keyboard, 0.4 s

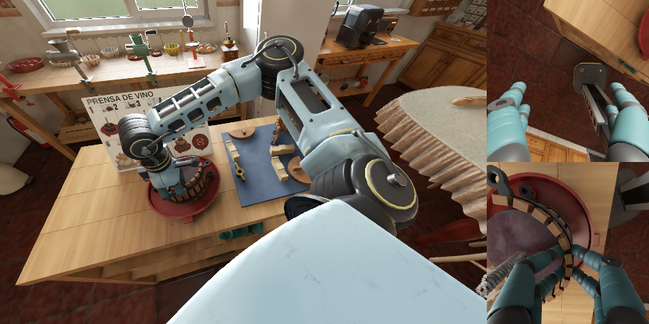R -199 437 238, -1 100 4, 27 4 -96, 4, tips 19 -10 130, 19 10 131, -19 10 131, -19 -10 131. L -412 240 -91, 0 100 0, 72 0 69, 112, tips 19 66 131, 19 -66 131, -19 -66 131, -19 66 131. Base. Head -44 52. Camera 584, 0 79 61, 100 0 0

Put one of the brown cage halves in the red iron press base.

R> r1 z8 thumb 0 -24 11 index 0 37 22 middle 0 37 22 ring 0 -38 23
